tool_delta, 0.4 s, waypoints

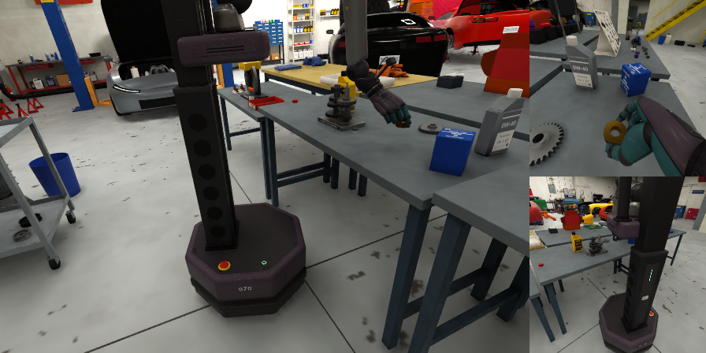R 453 318 935, 52 85 11, 19 1 -98, 24, tips 15 20 124, 15 73 125, 7 44 64, -10 43 57, -22 41 52. Base. Camera 1059, -3 47 88, 100 7 0

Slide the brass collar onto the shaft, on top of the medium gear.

R518426413516499474485t501516497i502484497m500501499r500500500l500500500 B500500500
